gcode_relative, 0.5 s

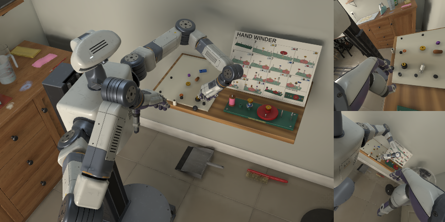R 299 -118 458, -1 0 -100, 18 98 0, 96, tips 15 -12 123, 21 106 124, 4 106 125, -13 107 122, -28 104 102. L 347 416 89, -4 26 -96, 92 38 6, 34, tips 15 -22 124, 23 -71 125, 6 -72 125, -10 -41 66, -21 -39 60. Base. Camera 680 -744 1186, -32 64 -70, 93 36 -9

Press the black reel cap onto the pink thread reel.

T2 G91 G1 X-59.7 Y-19.6 Z-37.3 A6.3 B1.2 C-15.4 S33.8
